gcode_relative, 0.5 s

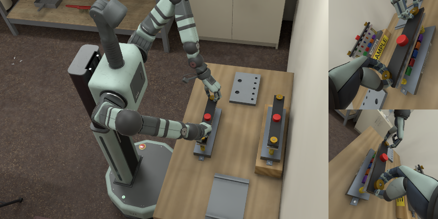R 440 -118 130, 0 0 -100, 35 94 0, 19, tips 11 22 104, 20 56 105, 6 53 105, -8 34 50. L 436 106 133, -1 0 -100, -91 42 0, 20, tips 13 -23 104, 20 -56 105, 5 -56 105, -8 -34 49. Base. Camera 685 -955 1461, -27 56 -78, 95 28 -13

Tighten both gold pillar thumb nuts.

T1 G91 G1 X0.1 Y0.5 Z1.2 A-0.1 B0.3 C-50.1 S4.7
T1 M100 (thumb) 1.1 -0.1 0.0
T1 M100 (ring) 0.0 1.0 -1.6
T2 G91 G1 X0.8 Y0.2 Z0.3 A0.1 B-0.3 C-50.2 S5.0
T2 M100 (thumb) -0.7 4.4 1.2
T2 M100 (index) 0.0 -2.7 0.8
T2 M100 (middle) 0.1 -2.3 0.7
T2 M100 (ring) -1.0 -0.7 -0.7
